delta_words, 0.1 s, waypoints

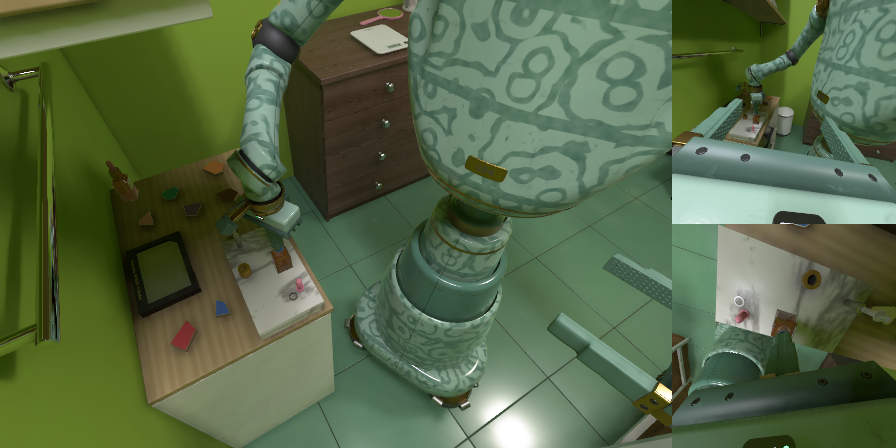R -126 561 411, 1 100 0, -86 0 50, 0. L 246 295 152, -61 7 79, 79 12 60, 110. Base. Camera 676, -1 77 63, 100 1 0

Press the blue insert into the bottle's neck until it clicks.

R down 8 tipaway 0 L right 0 B500500500
